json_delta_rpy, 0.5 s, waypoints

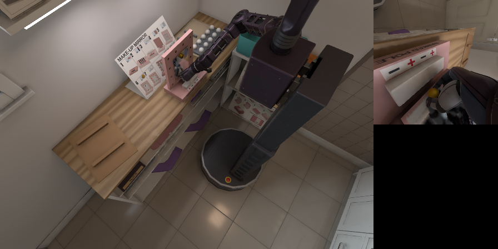R 505 -35 874, 75 -21 -63, -1 95 -33, 9, tips 14 23 104, 13 54 104, 6 37 58, -8 34 52, -18 33 47. Base. Camera -23 556 1817, 29 -32 -90, -79 -61 -4

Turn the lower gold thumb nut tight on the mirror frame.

{"arm": {"position": {"x": -0.7, "y": -1.4, "z": 0.3}, "rotation": {"roll": 45.0, "pitch": 0.6, "yaw": 0.7}, "grip": 0.00, "thumb": {"thumb_x": -0.2, "thumb_y": 14.1, "thumb_z": -3.6}, "index": {"index_x": 1.8, "index_y": -13.6, "index_z": -3.8}, "middle": {"middle_x": 0.0, "middle_y": 0.0, "middle_z": -3.0}, "ring": {"ring_x": 0.0, "ring_y": 0.0, "ring_z": -2.0}, "little": {"little_x": 0.6, "little_y": 0.8, "little_z": -3.1}}, "base": {"forward": 0.0, "left": 0.2, "turn_left": 0.0}}
